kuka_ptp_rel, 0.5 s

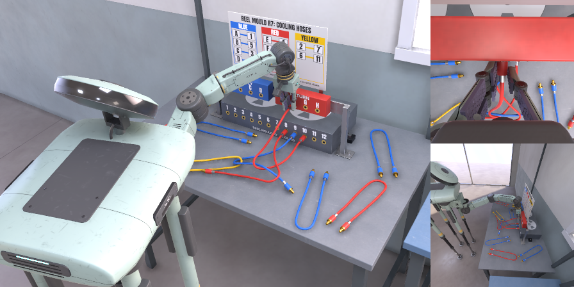R joints -4 108 84 57 -94 -95 -37, 843 -288 202, 20 -6 -98, -29 -96 0, 16. Torso joints 614. Base. Camera -674 -620 1210, 73 32 -60, 32 -94 -11

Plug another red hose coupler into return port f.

PTP_REL {A1 -0.47, A2 0.12, A3 -0.62, A4 1.20, A5 -1.07, A6 -2.27, A7 -0.84}
GRIP(30.4)
SET_base({forward 1.0, left -0.3, turn_left 0.00})
